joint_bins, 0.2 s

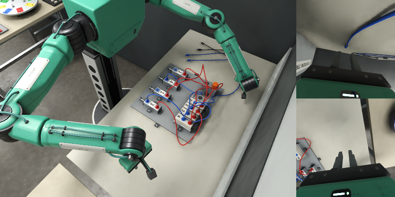R joints 91 69 -94 100 90 -86 38, 566 -441 214, 1 1 -100, -12 -99 -1, 20. L joints 79 14 -125 38 73 -97 -44, 718 396 51, -21 80 -57, -97 -26 0, 31. Torso joints 735. Base. Camera 731 -589 956, -35 45 -82, 80 60 -1

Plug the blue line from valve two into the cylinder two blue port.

128 128 128 128 128 128 127 45 123 133 127 128 124 135 127 65 128 128 128 128
